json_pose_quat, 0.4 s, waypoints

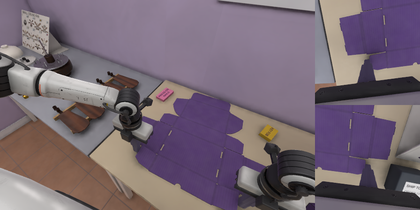R 338 -181 30, 0 -1 -100, -11 -99 1, 0. L 383 211 31, 1 1 -100, -11 -99 -1, 0. Base. Camera 145 29 570, 65 25 -71, 36 -93 0
{"right": {"position": [0.338, -0.181, 0.030], "rotation": [0.004, 0.998, -0.055, 0.000], "gripper": 0.000}, "left": {"position": [0.383, 0.211, 0.031], "rotation": [0.006, -0.999, 0.054, -0.002], "gripper": 0.000}, "base": [0.000, 0.000, 0.000]}

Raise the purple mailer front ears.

{"right": {"position": [0.336, -0.150, 0.070], "rotation": [-0.042, 0.998, -0.056, 0.003]}, "left": {"position": [0.385, 0.179, 0.071], "rotation": [0.000, -0.999, 0.054, 0.000]}}
